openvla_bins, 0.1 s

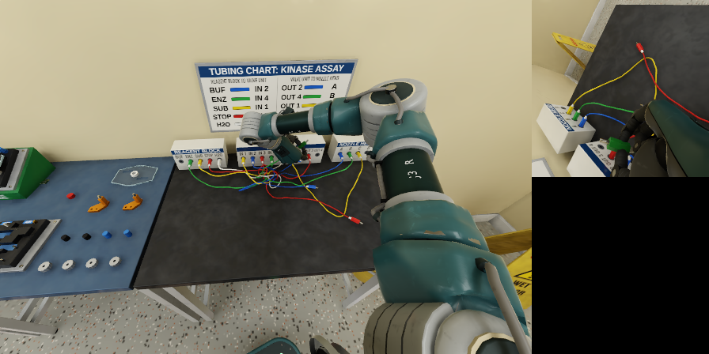R 127 -110 689, 51 -32 79, 49 87 4, 0, tips 15 36 105, 18 57 109, 7 45 63, -10 43 56, -22 42 51. Base. Head -24 46. Camera 598, 0 -69 -72

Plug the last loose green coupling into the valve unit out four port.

129 127 127 128 128 128 0 128 128 128 128 128 128 128 128 128 128 128 128 128 128 128 128 128 128 128 128
